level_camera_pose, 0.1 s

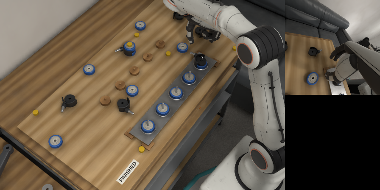R 244 1093 1066, 0 100 -1, 97 0 24, 63, tips 21 24 177, 34 108 178, 9 109 178, -14 57 94, -31 55 84. Base. Camera 1190, 0 82 58, 100 1 0
R561773517500600499597500524063t500500500i500500500m500500500r500500500l500500500 B500500500

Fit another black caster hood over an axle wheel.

R563774531500600500591500541063
